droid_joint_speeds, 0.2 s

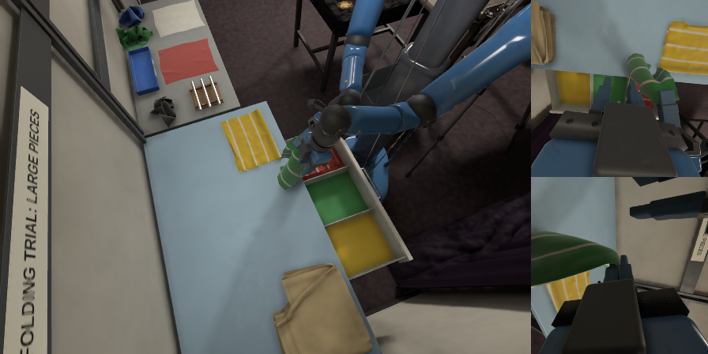R joints -28 -12 112 -52 -52 -38, 528 -136 1074, 90 -23 -36, 37 -1 93, 6. L joints -28 32 84 1 -103 -5, 589 -56 1102, 20 -13 -97, -54 -84 0, 31. Torso joints 835. Base. Camera 923 110 1826, -28 -30 -91, -67 74 -4

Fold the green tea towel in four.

[0.02, 0.01, 0.11, 0.15, -0.12, -0.40, 1.00, 0.07, -0.07, 0.16, 0.05, 0.05, -0.08, 0.64, 0.000, 0.000, 0.000, 0.00]
